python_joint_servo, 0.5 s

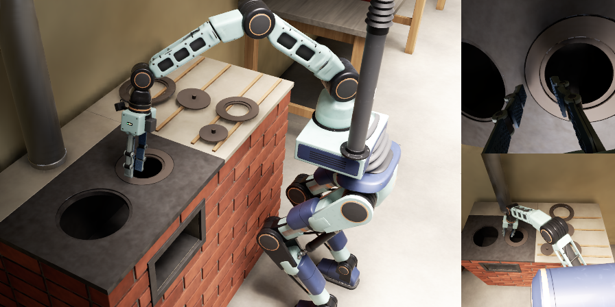R joints -40 46 4 73 13 51 31, 482 483 837, 0 29 -96, 7 -96 -29, 45. Torso joints 241. Base. Camera -368 1513 1923, 36 -70 -62, -88 -47 1
arm.servo_j([-0.690, 0.797, 0.065, 1.274, 0.219, 0.887, 0.542])
arm.gripper.move(0.045)
torso.move(0.241)
base.move(0.000, 0.000, 0.000)

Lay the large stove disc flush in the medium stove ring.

arm.servo_j([-0.628, 0.600, 0.011, 1.427, 0.151, 0.972, 0.500])
arm.gripper.move(0.036)
